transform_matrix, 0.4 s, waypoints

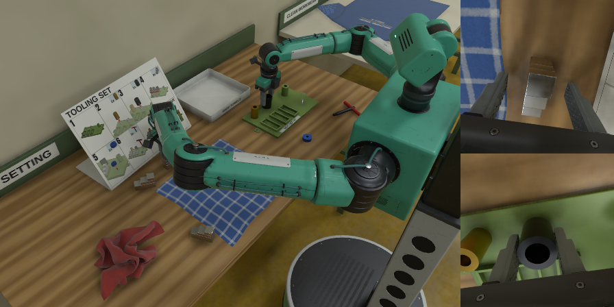R 617 -207 51, 0 0 -100, -7 -100 -1, 40. L 718 269 27, 0 0 -100, 99 -12 0, 68. Base. Camera -61 946 1023, 43 -58 -69, -80 -60 -1
right matrix: 0.998 -0.069 0.002 0.617 -0.069 -0.998 0.005 -0.207 0.002 -0.005 -1.000 0.051; gripper: 0.040
left matrix: 0.123 0.992 0.005 0.718 0.992 -0.123 0.002 0.269 0.003 0.004 -1.000 0.027; gripper: 0.068
base: 0.000 0.000 0.000

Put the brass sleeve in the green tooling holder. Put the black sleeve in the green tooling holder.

right matrix: 0.998 -0.068 0.002 0.617 -0.068 -0.998 0.005 -0.207 0.002 -0.005 -1.000 0.044; gripper: 0.030
left matrix: 0.123 0.992 0.005 0.717 0.992 -0.123 0.002 0.269 0.003 0.005 -1.000 0.027
